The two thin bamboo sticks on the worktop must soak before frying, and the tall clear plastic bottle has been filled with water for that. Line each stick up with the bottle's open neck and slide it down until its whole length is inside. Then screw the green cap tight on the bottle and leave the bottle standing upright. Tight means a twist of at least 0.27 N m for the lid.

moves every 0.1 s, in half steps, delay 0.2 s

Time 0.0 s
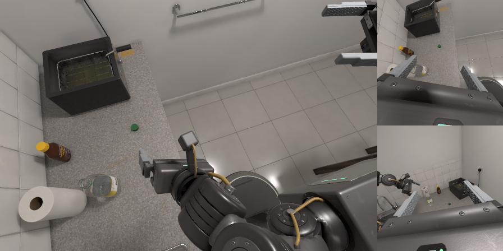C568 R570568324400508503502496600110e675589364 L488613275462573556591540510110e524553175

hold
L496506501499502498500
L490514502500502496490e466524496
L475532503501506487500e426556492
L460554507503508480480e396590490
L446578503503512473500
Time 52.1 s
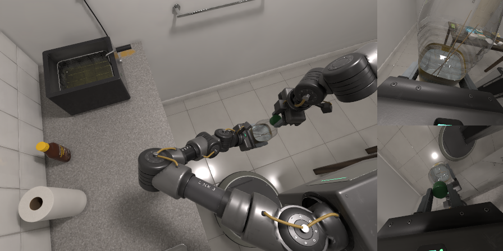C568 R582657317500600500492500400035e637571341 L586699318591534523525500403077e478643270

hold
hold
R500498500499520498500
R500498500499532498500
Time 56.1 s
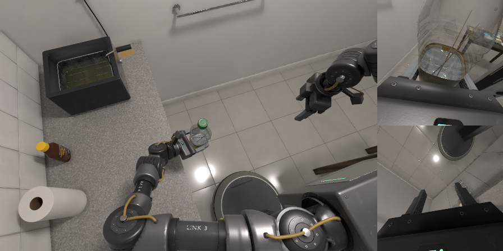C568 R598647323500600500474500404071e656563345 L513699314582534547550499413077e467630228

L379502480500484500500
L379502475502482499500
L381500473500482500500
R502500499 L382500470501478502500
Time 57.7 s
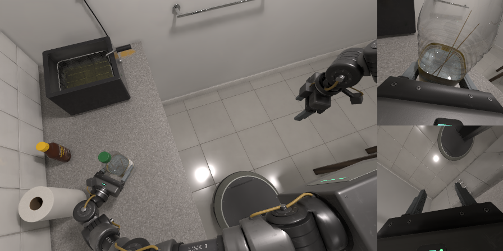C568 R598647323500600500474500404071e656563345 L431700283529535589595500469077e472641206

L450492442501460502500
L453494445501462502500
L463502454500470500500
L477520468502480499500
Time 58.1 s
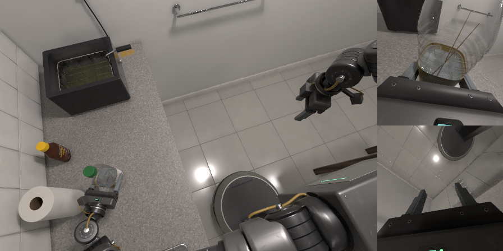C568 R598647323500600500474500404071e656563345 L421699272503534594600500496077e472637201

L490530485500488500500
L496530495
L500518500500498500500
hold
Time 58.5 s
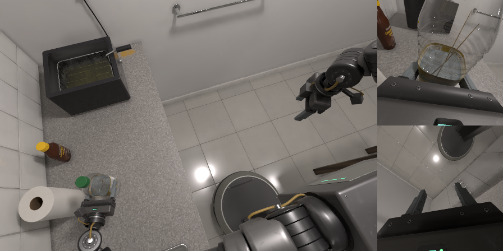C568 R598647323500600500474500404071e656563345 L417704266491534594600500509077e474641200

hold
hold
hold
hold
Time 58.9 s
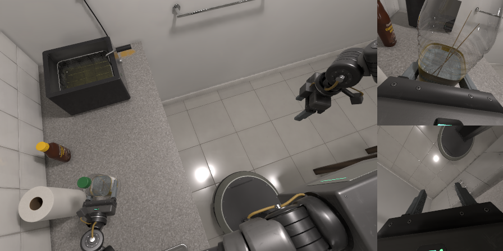C568 R598647323500600500474500404071e656563345 L417705267491534594600500510077e474643200

L502498499
hold
R504498500
hold
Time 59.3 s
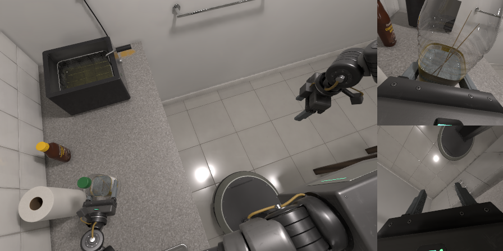C568 R598647323500600500474500404071e656563345 L417705266491534594600500510077e474643200

hold
hold
L502500499500500500533
hold
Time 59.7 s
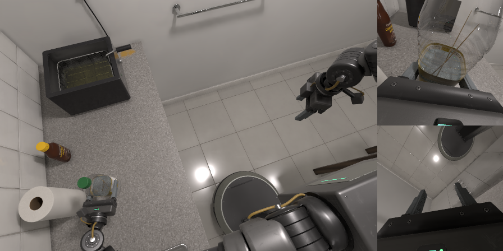C568 R598647323500600500474500404071e656563345 L417705266491534594600500510077e474643200

hold
hold
hold
hold
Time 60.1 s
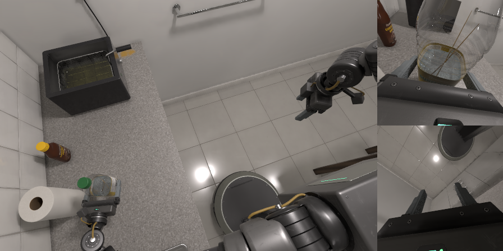C568 R599647323500600500474500404071e656563345 L417705266491534594600500510110e474643200

hold
L500496489
L503490475
L505480451
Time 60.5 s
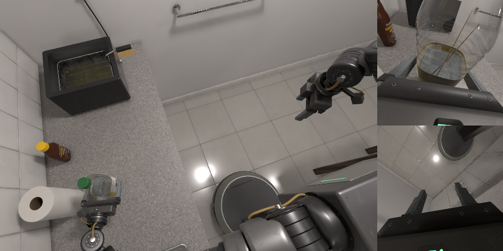C568 R598647323500600500474500404071e656563345 L417706266491534594600500510110e474643200

L507472429
L509466407
L512462395e523516455
L510462398e530524450
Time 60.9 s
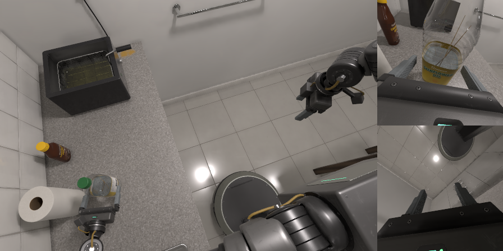C568 R598647323500600500474500404071e656563345 L418702256491534593600500510110e476642196

L509466411e531530452
L507476435e526528462
L505484457e519520476
L500490478e510510488
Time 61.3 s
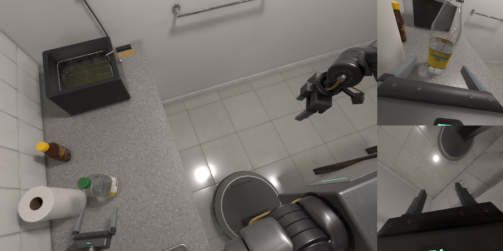C568 R599647323500600500474500404071e656563345 L419695238491534594600500510110e481646188

L501496491500500500500
hold
hold
hold
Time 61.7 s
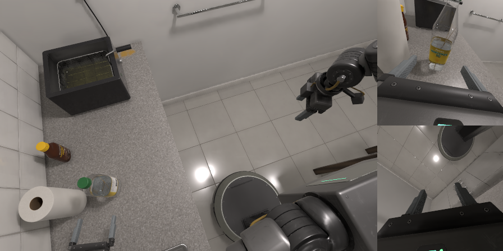C568 R598647323500600500474500404071e656563345 L420694233491534594600500510110e482647186

hold
hold
hold
hold
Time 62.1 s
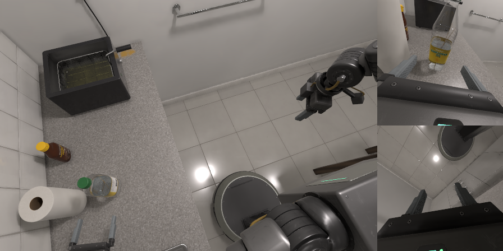C568 R598647323500600500474500404071e656563345 L420694233491534594600500510110e482647186

hold
hold
hold
hold
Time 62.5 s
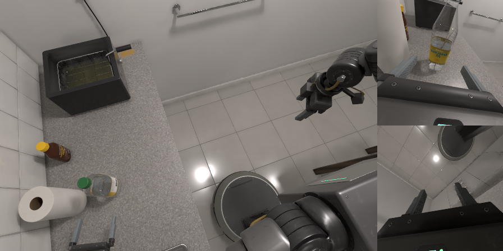C568 R598647323500600500474500404071e656563345 L420694233491534594600500510110e482647186

hold
hold
hold
hold
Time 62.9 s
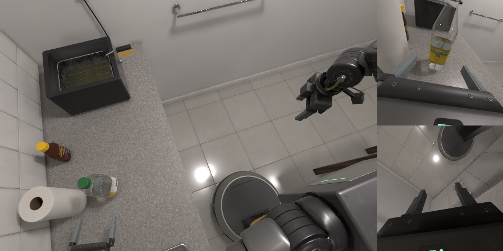C568 R598647323500600500474500404071e656563345 L420694234491534594600500510110e482647186

hold
hold
hold
hold
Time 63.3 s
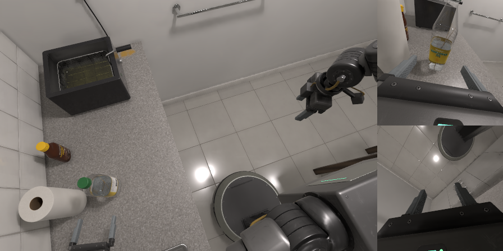C568 R598647323500600500474500404071e656563345 L420694234491534594600500510110e482647186

done
